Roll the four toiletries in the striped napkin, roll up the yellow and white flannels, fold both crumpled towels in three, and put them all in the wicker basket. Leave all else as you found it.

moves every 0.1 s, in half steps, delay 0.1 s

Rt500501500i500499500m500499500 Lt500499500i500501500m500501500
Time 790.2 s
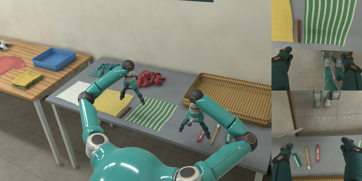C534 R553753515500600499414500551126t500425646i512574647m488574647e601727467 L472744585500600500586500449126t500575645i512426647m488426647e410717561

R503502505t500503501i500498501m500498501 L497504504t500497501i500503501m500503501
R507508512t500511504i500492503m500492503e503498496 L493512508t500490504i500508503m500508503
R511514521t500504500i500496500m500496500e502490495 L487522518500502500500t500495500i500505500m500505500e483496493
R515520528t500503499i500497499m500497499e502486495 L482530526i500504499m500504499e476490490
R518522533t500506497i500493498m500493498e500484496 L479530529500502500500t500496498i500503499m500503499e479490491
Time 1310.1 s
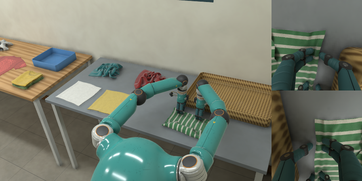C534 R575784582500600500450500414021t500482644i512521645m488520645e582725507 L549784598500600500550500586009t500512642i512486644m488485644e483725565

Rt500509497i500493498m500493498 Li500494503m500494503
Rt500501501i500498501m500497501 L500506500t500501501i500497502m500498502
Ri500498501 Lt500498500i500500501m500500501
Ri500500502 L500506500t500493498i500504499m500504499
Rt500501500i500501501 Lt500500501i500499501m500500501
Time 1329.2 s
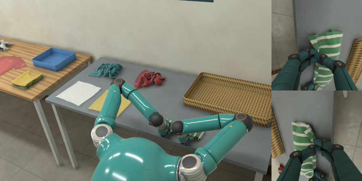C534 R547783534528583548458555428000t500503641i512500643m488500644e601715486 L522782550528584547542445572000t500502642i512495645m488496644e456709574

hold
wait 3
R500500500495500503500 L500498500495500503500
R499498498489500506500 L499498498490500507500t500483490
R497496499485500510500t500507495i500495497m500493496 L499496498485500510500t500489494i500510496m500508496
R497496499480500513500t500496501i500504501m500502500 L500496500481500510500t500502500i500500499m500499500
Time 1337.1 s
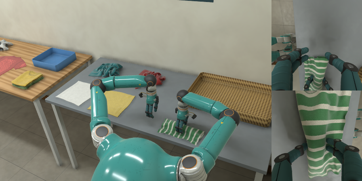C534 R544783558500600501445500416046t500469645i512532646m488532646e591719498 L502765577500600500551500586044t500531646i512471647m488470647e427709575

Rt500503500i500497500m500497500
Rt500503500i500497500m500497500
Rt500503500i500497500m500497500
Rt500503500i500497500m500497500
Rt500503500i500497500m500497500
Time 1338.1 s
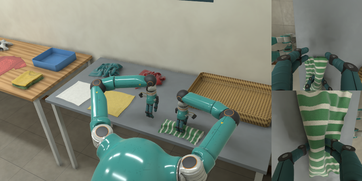C534 R544783558500600501445500416031t500476645i512525646m488524646e591719498 L502765577500600500551500586044t500531646i512471647m488470647e427709575

Rt500504499m500497500
Ri500497500
hold
Rt500504499m500497499
Ri500497499
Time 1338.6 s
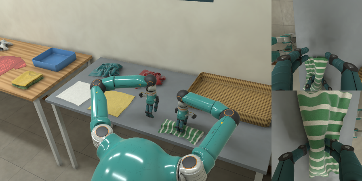C534 R544783558500600501445500416030t500477645i512524647m488524647e591719498 L502765577500600500551500586044t500531646i512471647m488470647e427709575

Rm500496499
hold
hold
R501496502
R501492502
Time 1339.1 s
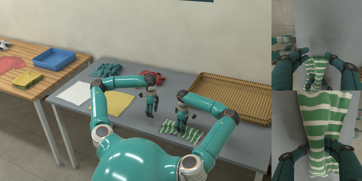C534 R544783558500600500445500416029t500477645i512523646m488523646e591719498 L502765577500600500551500586044t500531646i512471647m488470647e427709575

R502488504
R503484505497500499500
R503484505
R504484507500500500500
R506484511504500498500
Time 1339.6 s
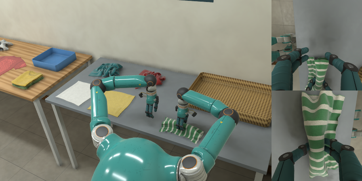C534 R544779559500600499445499416029t500477645i512523646m488523646e590717499 L502765577500600500551500586044t500531646i512471647m488470647e427709575

R508482514505500497500
R509480516505498497500
R510478518507496496500
R510478519506496494500
R512480518506498494500e492482502
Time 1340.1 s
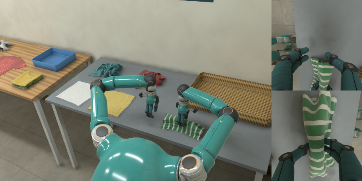C534 R547774563503600504447505415029t500477645i512523646m488523646e589715499 L502765577500600500551500586044t500531646i512471647m488470647e427709575

R512480518509498495500
R513480520509498495500
R514484522509498495500
R511486521509498495500
R509490516507498496500
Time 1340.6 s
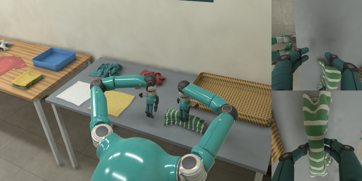C534 R550769569507599512449514415029t500477645i512523646m488523646e588712499 L502765577500600500551500586044t500531646i512471647m488470647e427708575

R506492511505498497500
hold
R501498502
hold
hold
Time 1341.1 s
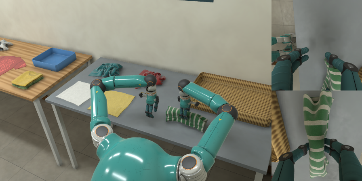C534 R552768571509599515450517415029t500477645i512523646m488523646e588711499 L502765577500600500551500586044t500531646i512471647m488470647e427708575

hold
hold
hold
hold
hold
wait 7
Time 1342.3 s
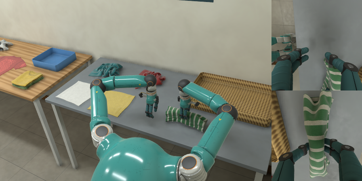C534 R551768571509599515450517415029t500477645i512523646m488523646e588711499 L502765577500600500551500586044t500531646i512471647m488470647e427708575

hold
hold
hold
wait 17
R501496502504500498500
R501492502507500496500
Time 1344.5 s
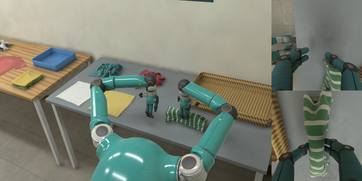C534 R551768571509598515450517415029t500477645i512523646m488523646e588711499 L502765577500600500551500586044t500531646i512471647m488470647e427708575

R497490495514500492500
R493492488518500488500
R489500483517500489500
R487508480514500492500
R489514479509500495500
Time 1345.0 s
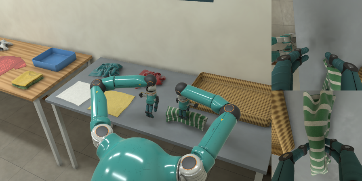C534 R550766569517595528452533418028t500478645i512523646m488522646e591709496 L502765577500600500551500586044t500531646i512471647m488470647e427708575

R490514481507500496500i500497500e503494494
R490514482505500497500
R490514482505500497500
R490516482t500503499
R491518484
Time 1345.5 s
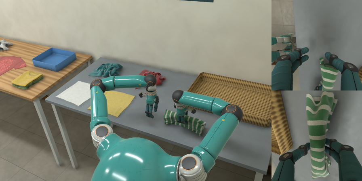C534 R547770564520592534454539421027t500478645i512522646m488522646e592709494 L502765577500600500551500586044t500531646i512471647m488470647e427708575

R491518484498500501500
R491518484496500502500
R490516485495500503500
R490516485493500504500
R491516487491500505500
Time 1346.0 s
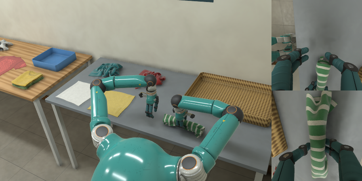C534 R545775560518593532453537420027t500478645i512522646m488522646e593711494 L502765577500600500551500586044t500531646i512471647m488470647e427708575

R492516486491500505500
R492516486489500506500
R491516484489500506500
R493514488491500505500
R495510491493500504500
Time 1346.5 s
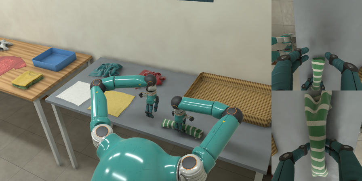C534 R543779556514596523451527417026t500478645i512522646m488522646e593713495 L502765577500600500551500586044t500531646i512471647m488470647e427708575

hold
R499502498498500501500
hold
hold
hold
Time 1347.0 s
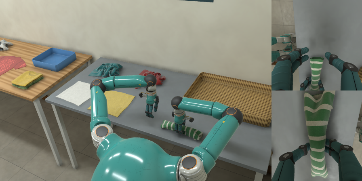C534 R542780555513597521451524416026t500478645i512522646m488522646e593714495 L502765577500600500551500586044t500531646i512471647m488470647e427708575

R500502500496500502500
R499502503493500504500
R499502503489500508500
R501504502485500510500
R503504501484500509500
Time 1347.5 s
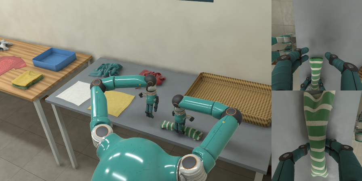C534 R542781555507599513450515415026t500478645i512522646m488522646e593715496 L502765577500600500551500586044t500531646i512471647m488470647e427708575

R501502502486500508500
R499502503489500508500m500498500
R501502502492498507500e494498506
R500502500495498503500
hold
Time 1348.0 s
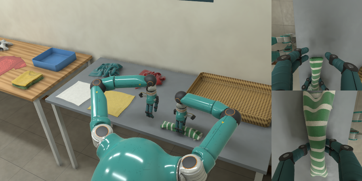C534 R542781555502600503450503413026t500478645i512521646m488521646e591716497 L502765577500600500551500586044t500531646i512471647m488470647e427708575

hold
hold
Rt500505499i500497499m500497499
Rt500511497i500492498m500492498
Rt500518494i500487496m500487496
Rt500520492i500486495m500485495
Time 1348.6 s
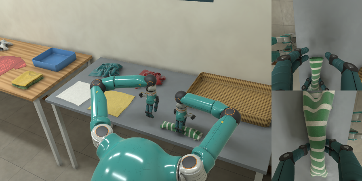C534 R542781555502600503450503413021t500481644i512519646m488519646e591716497 L502765577500600500551500586044t500531646i512471647m488470647e427708575

Rt500517493i500487496
Rt500513495i500490497m500490497
Rt500504499i500497500m500497500
Rt500496501i500504501m500503501
Rt500494501i500505501m500504501
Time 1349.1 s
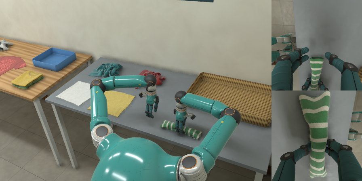C534 R542781555502600503450503413022t500481645i512519646m488520646e591716497 L502765577500600500551500586044t500531646i512471647m488470647e427708575

Rt500494501
Rt500494501i500505501m500504500
Rm500504500
hold
Rt500499500
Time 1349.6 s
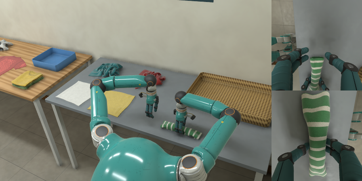C534 R542782555502600503450503413035t500473646i512525647m488526647e591716497 L502765577500600500551500586044t500531646i512471647m488470647e427708575

Rt500498500i500502500m500502500
Rt500497500i500504500m500503500
Rm500503500
hold
Rt500498500m500502500
Rt500496500i500503500m500504500
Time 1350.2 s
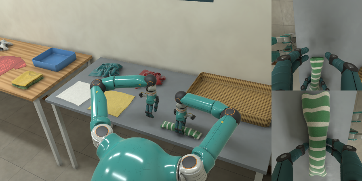C534 R542782555502600503450503413042t500470646i512529647m488529647e591716497 L502765577500600500551500586044t500531646i512471647m488470647e427708575

hold
hold
Ri500502500
R500498500t500496500i500504500m500503500
Rt500498500i500502500m500502500
